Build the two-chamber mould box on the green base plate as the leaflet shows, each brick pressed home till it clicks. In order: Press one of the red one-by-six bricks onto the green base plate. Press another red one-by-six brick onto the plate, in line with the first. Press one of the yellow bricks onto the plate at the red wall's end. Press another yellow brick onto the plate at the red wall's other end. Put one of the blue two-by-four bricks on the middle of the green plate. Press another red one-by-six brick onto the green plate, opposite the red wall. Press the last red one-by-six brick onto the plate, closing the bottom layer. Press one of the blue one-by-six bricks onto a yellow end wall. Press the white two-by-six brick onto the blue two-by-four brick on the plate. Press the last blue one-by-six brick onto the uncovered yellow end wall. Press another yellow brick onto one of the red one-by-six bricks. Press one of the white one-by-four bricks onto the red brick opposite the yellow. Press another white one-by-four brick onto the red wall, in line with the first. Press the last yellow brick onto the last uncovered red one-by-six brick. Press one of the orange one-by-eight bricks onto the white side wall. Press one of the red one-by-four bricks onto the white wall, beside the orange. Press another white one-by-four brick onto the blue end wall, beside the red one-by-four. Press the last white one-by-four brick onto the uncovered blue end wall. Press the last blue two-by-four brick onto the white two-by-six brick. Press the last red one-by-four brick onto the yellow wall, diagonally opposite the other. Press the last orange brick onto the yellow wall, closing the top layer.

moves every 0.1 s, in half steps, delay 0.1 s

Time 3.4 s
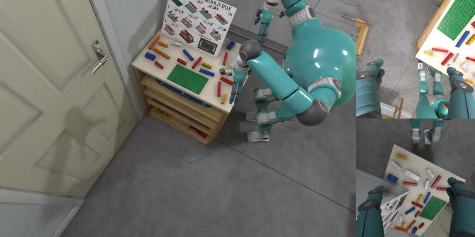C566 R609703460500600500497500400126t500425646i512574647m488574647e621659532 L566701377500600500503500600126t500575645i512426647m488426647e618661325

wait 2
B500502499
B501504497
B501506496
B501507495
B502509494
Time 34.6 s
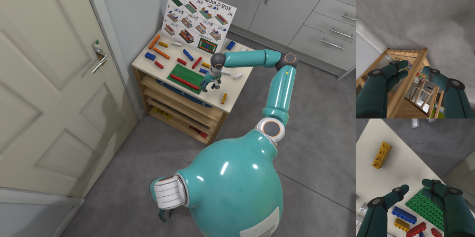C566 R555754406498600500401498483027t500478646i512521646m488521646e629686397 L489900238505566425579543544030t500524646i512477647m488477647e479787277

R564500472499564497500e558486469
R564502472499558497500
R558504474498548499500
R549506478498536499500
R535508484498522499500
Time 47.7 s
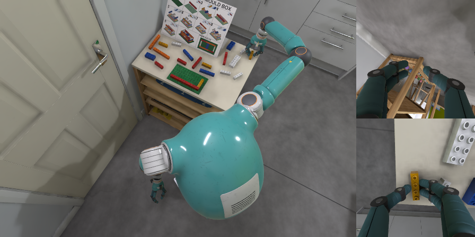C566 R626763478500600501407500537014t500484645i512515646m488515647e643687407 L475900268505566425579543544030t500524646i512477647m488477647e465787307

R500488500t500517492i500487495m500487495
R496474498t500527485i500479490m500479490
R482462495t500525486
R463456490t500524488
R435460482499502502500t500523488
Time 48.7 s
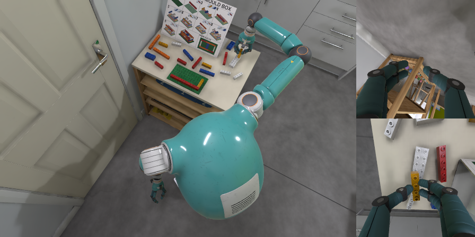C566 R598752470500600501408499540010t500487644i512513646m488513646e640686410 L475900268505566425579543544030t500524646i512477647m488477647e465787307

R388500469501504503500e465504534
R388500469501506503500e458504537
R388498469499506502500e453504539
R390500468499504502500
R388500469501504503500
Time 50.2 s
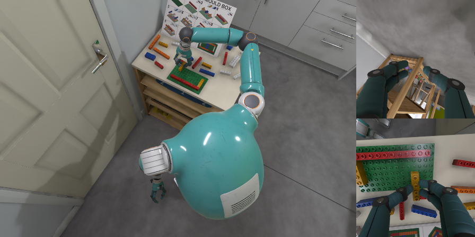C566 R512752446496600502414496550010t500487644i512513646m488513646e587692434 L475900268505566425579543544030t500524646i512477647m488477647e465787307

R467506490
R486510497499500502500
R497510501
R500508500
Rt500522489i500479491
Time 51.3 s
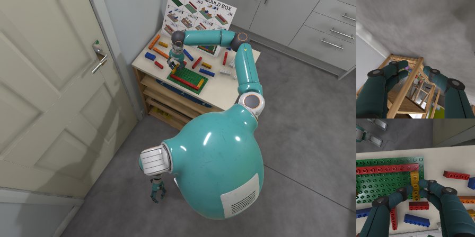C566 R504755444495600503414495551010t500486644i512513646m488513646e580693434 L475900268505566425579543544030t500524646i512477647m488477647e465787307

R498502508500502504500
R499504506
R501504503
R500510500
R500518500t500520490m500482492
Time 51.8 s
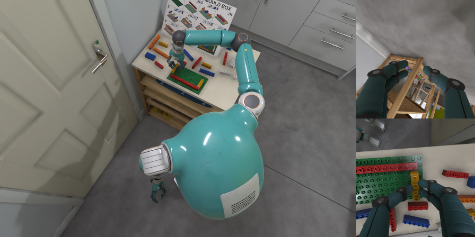C566 R503756445493600503415493551010t500486644i512513646m488513646e581694434 L475900268505566425579543544030t500524646i512477647m488477647e465787307

R498520499
R497518496
R497514496
R498512499
R500510500
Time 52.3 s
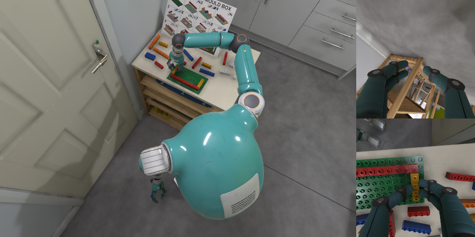C566 R503760445493600503414493551010t500486644i512513646m488513646e580696435 L475900268505566425579543544030t500524646i512477647m488477647e465787307

R500508500
R500508500
R500514500
R500518500
R500520500
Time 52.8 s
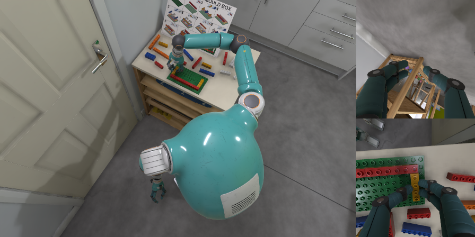C566 R503762445493600503415492551010t500486644i512513646m488513646e580697435 L475900268505566425579543544030t500524646i512477647m488477647e465787307

R500520500
R500524500t500522489i500480490m500481491
Rt500525487i500481491
Rt500526486i500480491m500480491
Rt500527485i500478490m500478490
Rt500528485
R502520501t500522489i500483493m500483493
R502512501t500508497i500494498m500494498
R500502500t500499500i500501500m500501500
R500500500t500498500i500502500m500502500
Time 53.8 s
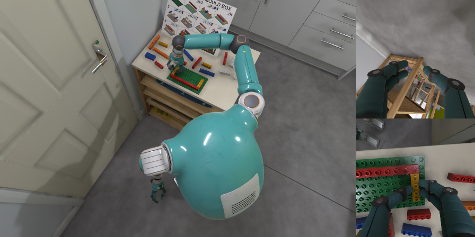C566 R503762445493600503414492551011t500486644i512513646m488514646e580697435 L475900268505566425579543544030t500524646i512477647m488477647e465787306

R500498500t500497500i500503500m500503500
R500488500t500497500
R504474500t500497500i500503500m500503500e505480498
R522466505t500488501i500512500m500512500
R546468510i500512500
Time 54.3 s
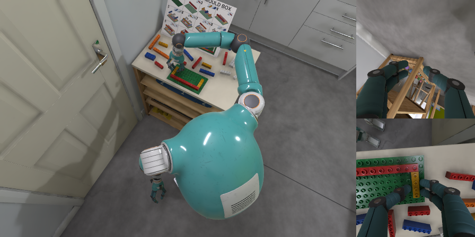C566 R504758445493600503414493551019t500481644i512517646m488517646e581696435 L475900268505566425579543544030t500524646i512477647m488477647e465787307

R579478518500502500500t500491501i500510501m500510501
R603488523t500495501
R617496526500502500500e604488481
R619500527500504500500i500501500e606486473
R621500526i500501500e601488466
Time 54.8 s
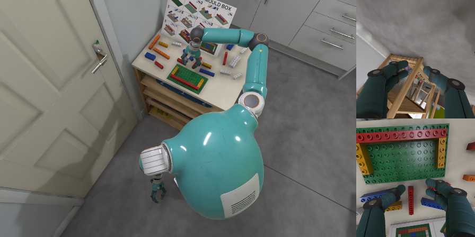C566 R529754450493600503415492553042t500470646i512528647m488529647e602692432 L475900268505566425579543544030t500524646i512477647m488477647e465787307

R621502526499502497500
R620502528501504498500
R620500528500504500500
R620500530500504500500
R620500534
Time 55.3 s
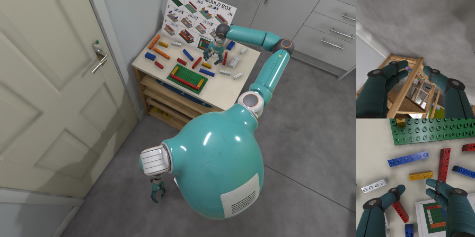C566 R565754458494600504417492556042t500470646i512529647m488529647e632688418 L475900268505566425579543544030t500524646i512477647m488477647e466787306

R617500540501502498500
R613500547501504498500
R603500562
R588500579500502500500
R557502594500502500500
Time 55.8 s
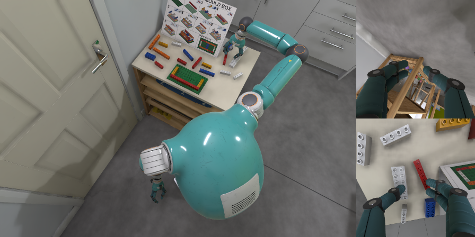C566 R594754474494600504419493558042t500470646i512529647m488529647e640687411 L475900268505566425579543544030t500524646i512477647m488477647e466787306

R528502602e444516552
R502502593501502498500e434520558
R486500576e436522550
R485508551e447514538
R488510532e467510521
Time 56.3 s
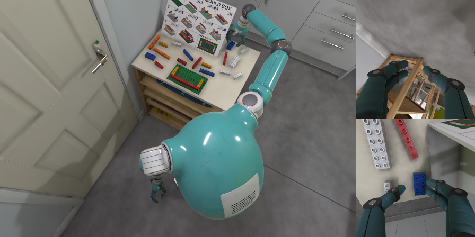C566 R596755495494600503419493559042t500470646i512529647m488529647e624692424 L475900268505566425579543544030t500524646i512477647m488477647e465787307

R493508514
R498510504
hold
hold
R500502500
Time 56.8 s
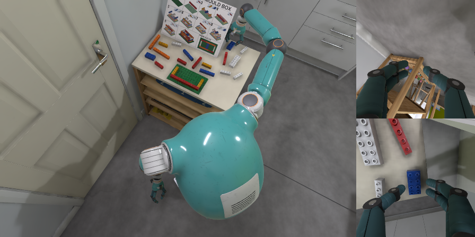C566 R595757497495600504419493559042t500470646i512529647m488529647e623694425 L475900268505566425579543544030t500524646i512477647m488477647e465787307

hold
hold
hold
R502504501
R504510500
R503522499
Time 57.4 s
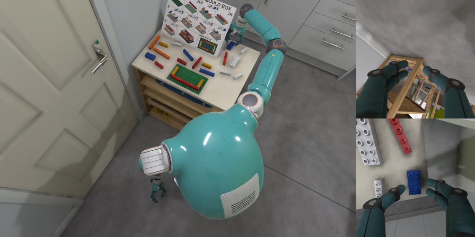C566 R596758497495600504419493559042t500470646i512529647m488529647e623694425 L475900268505566425579543544030t500524646i512477647m488477647e465787307

R503530499t500505500i500495500m500495500
R500524500t500506500
R500514500i500495500m500494500
R500508500t500505500i500495500m500494500
Rt500505499i500496499m500496499
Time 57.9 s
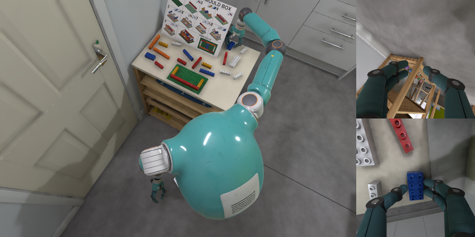C566 R596763497495600504419493559031t500476646i512524647m488523647e623696425 L475900268505566425579543544030t500524646i512477647m488477647e465787307

Rt500514495i500489497m500490497
R500498500t500523490i500483494m500483494
R500488500m500483494
R500474496t500521492
R505460482t500519493
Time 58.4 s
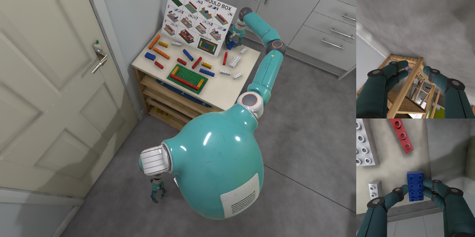C566 R596761497495600504419493559026t500479645i512522646m488522646e623695425 L475900268505566425579543544030t500524646i512477647m488477647e465787307

R509454464
R518458435500498500500m500484495
R523470411t500518493i500485495m500485495
R527484395498498499500
R525494389498498499500
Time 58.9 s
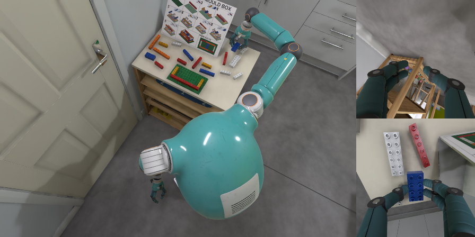C566 R601752478495600505419493558026t500479645i512522646m488521646e640687411 L475900268505566425579543544030t500524646i512477647m488477647e465787307

R514500386498496499500
R495500387
R463502396497498501500
R437502409497496501500
R412502430
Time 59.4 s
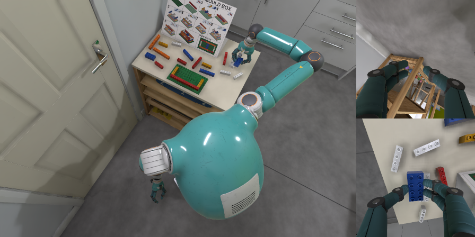C566 R595752449495600504417494555026t500479645i512522646m488521646e650681396 L475900268505566425579543544030t500524646i512477647m488477647e465787307

R399500448498498499500
R389500463498496499500
R385500475
R384500481497498501500e430518579
R385500484499496502500
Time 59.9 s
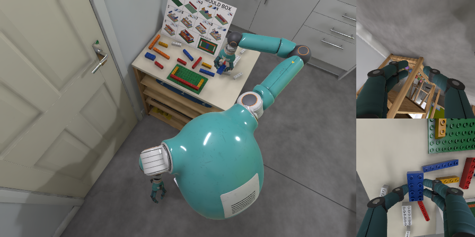C566 R569752440496600503416494553026t500479645i512522646m488521646e642685408 L475900268505566425579543544030t500524646i512477647m488477647e465787307

R384498485500496500500
R385500484
R387500485500498500500
R394502484e403510545
R410502487e414504532
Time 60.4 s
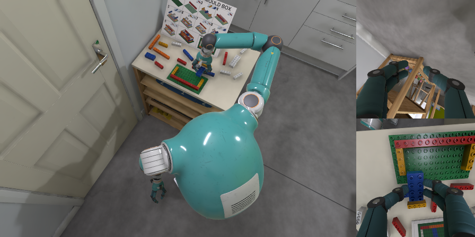C566 R535752435496600503414495551026t500479645i512522646m488521646e611690429 L475900268505566425579543544030t500524646i512477647m488477647e465787307

R429502490500498500500t500517494i500486496e428504522
R450506492
R467508494
R485508499
R496510500
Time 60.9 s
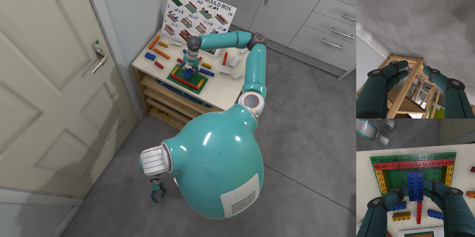C566 R522753434496600503414495551026t500478645i512522646m488521646e599692433 L475900268505566425579543544030t500524646i512477647m488477647e465787306

R500508500t500517494i500487496m500486496
hold
R500502500t500516494
Rm500487496
hold
hold
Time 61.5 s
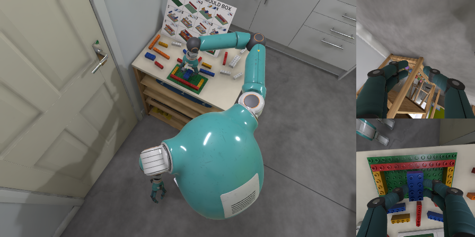C566 R522755434496600503414495550026t500478645i512522646m488521646e599692433 L475900268505566425579543544030t500524646i512477647m488477647e465787306

hold
R500504500501498503500
R500508500504498506500
R500514500
R500518500
R499520497
R499518497
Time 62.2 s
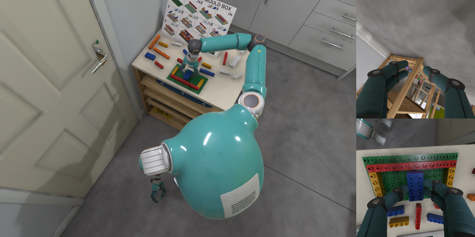C566 R522758434493600504414492550026t500478645i512522646m488521646e600694433 L475900268505566425579543544030t500524646i512477647m488477647e465787306

R499514497
R498510499
R500508500
R500508500
R500510500
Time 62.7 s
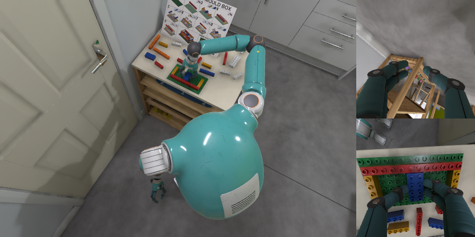C566 R522761433493600504414492550026t500478645i512522646m488521646e600696433 L475900268505566425579543544030t500524646i512477647m488477647e465787306

R500514500
R500522500
R500530500
R500534500t500517494i500487496m500486495
R500534500t500520493i500485495m500485495
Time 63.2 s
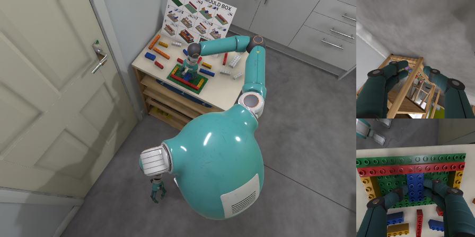C566 R522763433493600505414491550026t500478644i512521646m488521646e600697433 L475900268505567426579543544030t500524646i512477647m488477647e465787306

Rt500523491i500482494m500482494
Rt500526489i500480493m500480493
Rt500527488i500479492m500479492
hold
R499530502t500520493i500484495m500484495
R500518500t500507498i500494499m500494499
R500504500t500499500i500501500m500501500
R500500500t500498500i500502500m500502500
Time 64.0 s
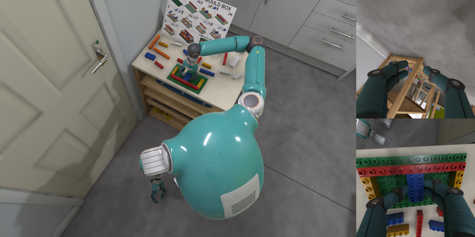C566 R522763433493600504414492550028t500478644i512522646m488522646e599697433 L475900268505566425579543544030t500524646i512477647m488477647e465787306

R500498500t500497500i500503500m500503500
R500490500t500497500i500503500m500503500
R501478503t500501500i500499500m500499500e501482498
R506466510i500499500m500499500
R513460522498502499500t500501501i500499500m500500501
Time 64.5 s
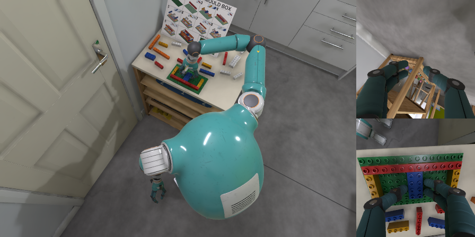C566 R522759434493600504413492549032t500475644i512524646m488524646e600695433 L475900268505566425579543544030t500524646i512477647m488477647e465787306

R528470546497506496500t500499501i500501500m500501500
R539484569496508494500t500498501m500501500
R546496577496508494500
R546500577496508495500
R541502568496508495500
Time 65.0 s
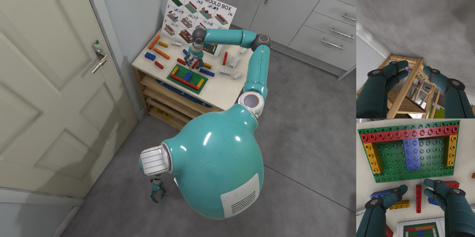C566 R533754451498600501417497555033t500475645i512525646m488525646e606693432 L475900268505566425579543544030t500524646i512477647m488477647e465787306

R533504555497506496500
R520508535499504497500
R512510520
R506512510
R503510504e498496499
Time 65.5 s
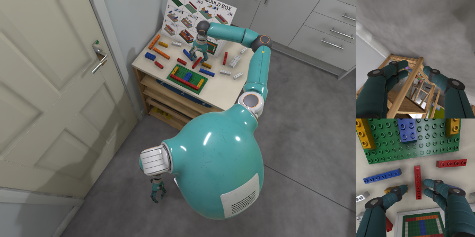C566 R538756460500600500419500558033t500475645i512525646m488525646e606694431 L475900268505566425579543544030t500524646i512477647m488477647e465787306

R500506500
R498502499
hold
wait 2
R496504498
R492512498t500508498i500494499m500494499
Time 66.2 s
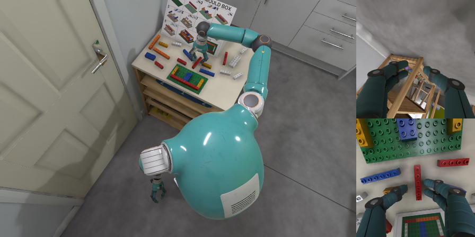C566 R538757460500600500419500558033t500475645i512525646m488525646e606694431 L475900268505566425579543544030t500524646i512477647m488477647e465787307

R494522499501498498500t500502500i500498500m500497500
R498528499t500505499i500496499m500496499
R500524500500500500500t500513496i500489497m500489497
R500516500t500505501i500495501m500494501
R500508500t500501501i500500501m500499501
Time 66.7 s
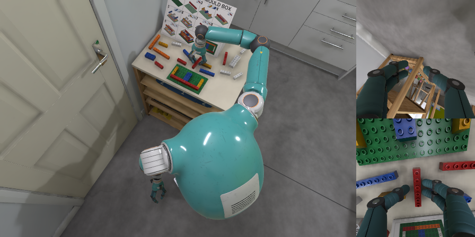C566 R537763460500600500418500557015t500485643i512517644m488517645e605696432 L475900268505566425579543544030t500524646i512477647m488477647e465787306

Rt500507498i500495499m500494499
Rt500511496i500491497m500491497
R500498500t500511496i500490497m500490497
R500488500500496500500t500510496i500491497m500490497
R500478500500492500500t500512495i500490497m500490496
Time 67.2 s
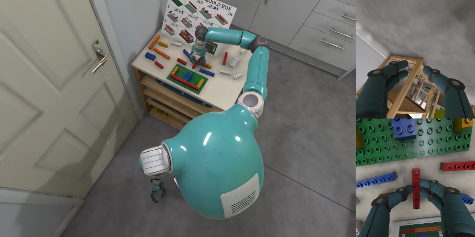C566 R537763460500600500418500557011t500487643i512515645m488514646e605696432 L475900268505566425579543544030t500524646i512477647m488477647e465787306

R497472496500476500500t500513495i500490497m500489496
R490470493501460503500t500514494
R481472488501442503500t500515493i500489496m500488495
R477476484501430503500t500516492i500488495m500487495e487490503
R472482481499422502500e483492503
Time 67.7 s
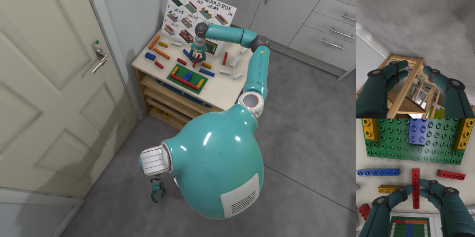C566 R534756458499600500403499524010t500487644i512514645m488514645e604694432 L475900268505566425579543544030t500524646i512477647m488477647e465787306

R470486480499418502500t500517492i500486495m500486495e480498503
R468492479501416503500e479502505
R469494477501416503500t500517492i500486495m500485494e479504505
R469496477499418502500t500518491i500485494m500484493e475504505
R468496479497424501500
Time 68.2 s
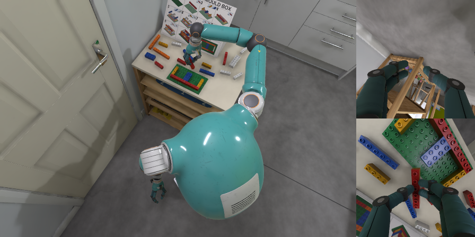C566 R526753452497600498413497450008t500489643i512513645m488513646e598694433 L475900268505566425579543544030t500524646i512477647m488477647e465787306

R470496480499436502500t500520490i500483493m500482492
R473500482499450502500
R480502485499464502500t500521489i500482492m500481492
R487504491500478500500t500522488m500481491
R493508496500488500500i500481491m500480491
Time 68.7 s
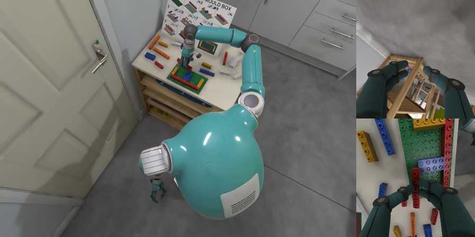C566 R519752448498600496447495415007t500489643i512513646m488513646e592696434 L475900268505566425579543544030t500524646i512477647m488477647e465787306

R496510498
R500508500t500521489i500482492m500481491
R500506500
Rt500520489
Rm500482492
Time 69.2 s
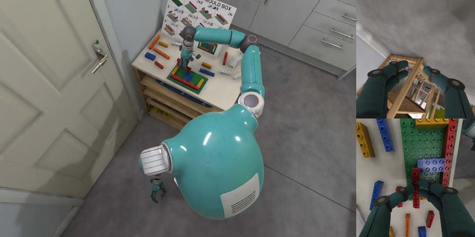C566 R518754447498600496450495414007t500489643i512513646m488513646e592697434 L475900268505566425579543544030t500524646i512477647m488477647e465787306

R500500500t500520490
hold
hold
R500500500516498490500
R499500497530498482500t500519490i500483493m500483492
R497500496529498483500
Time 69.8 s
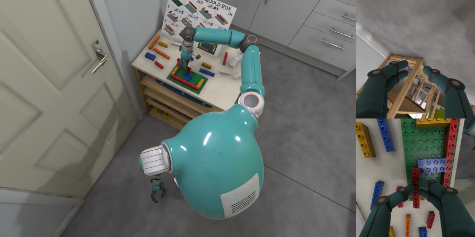C566 R519754447503600503450504413007t500489644i512513646m488513646e589695434 L475900268505566425579543544030t500524646i512477647m488477647e465787306

R499500497520498488500t500518491i500484493m500483493e480484499
R500500500511498492500
R500502500m500484493
R500510500i500485493
R500518500
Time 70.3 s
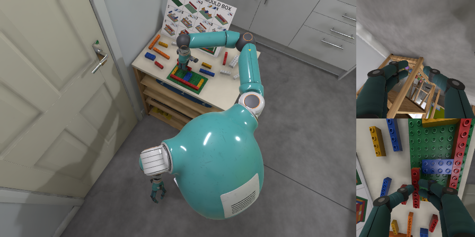C566 R518755447510598516453519414007t500489644i512513646m488513646e586693434 L475900268505566425579543544030t500524646i512477647m488477647e465787306

R498520499t500517492
R499518497
R499514497
R498512499
R498510499t500516492i500486495m500485494
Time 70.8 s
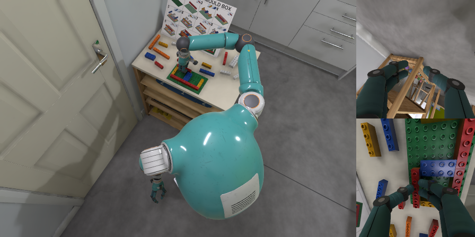C566 R518759447510598516453519414007t500489644i512513645m488513646e586696435 L475900268505566425579543544030t500524646i512477647m488477647e465787306

R500508500
R500510500i500487494m500486494
R500514500
R502520501
R502526501
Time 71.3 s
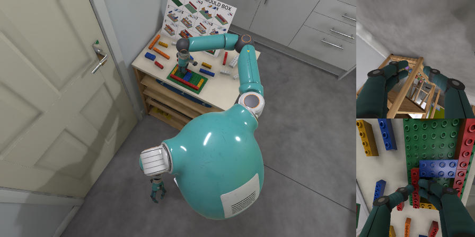C566 R518761447510598516453519414007t500488644i512513645m488512646e586697435 L475900268505567425579543544030t500524646i512477647m488477647e465787306

R500528500t500518491i500486494m500485494
R502528501t500520490i500484494m500484493
R502528501t500523488i500483493m500482492
Rt500525487i500481492m500480491
R502528501t500525486i500480491m500480490
Rm500479490
R502526501t500520490i500485494m500484493
R502514501t500507497i500495498m500494498
R502504501t500499500i500501500m500501500
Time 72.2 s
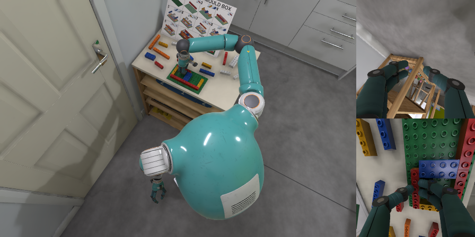C566 R518762447510598517453520414007t500488643i512512645m488512645e586697435 L475900268505567426579543544030t500524646i512477647m488477647e465787306

R502500501t500498500i500502500m500502500
R502498501t500497500i500503500m500503500
R500488500t500497500i500503500m500503500
R504478502t500496500i500503500m500504500
R517470506499508502500t500495502i500504501m500505501
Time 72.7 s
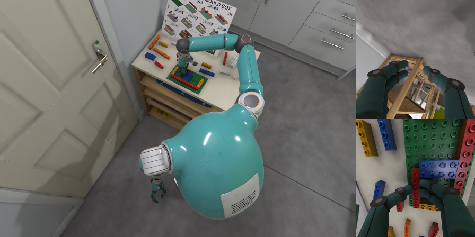C566 R518760447510598516453519414015t500484643i512516645m488516646e586696435 L475900268505566425579543544030t500524646i512477647m488477647e465787306

R535470511497516501500t500495502i500504501
R558478518496528503500m500503501
R573488524495538504500t500497501e566486489
R580496528495546504500e570488486
R580498528495550504500m500501500e569492484
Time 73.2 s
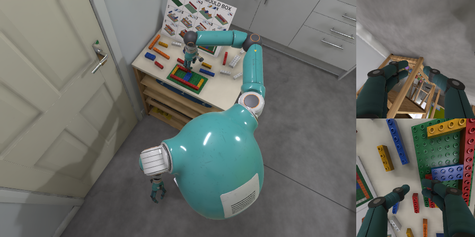C566 R530754450511599512436516425024t500479645i512520646m488520647e597693433 L475900268505566425579543544030t500524646i512477647m488477647e465787306

R581500526495554506500i500501501
R578500527496554507500
R577500526496554507500i500501500
R575500525496556507500
R577500526498554508500
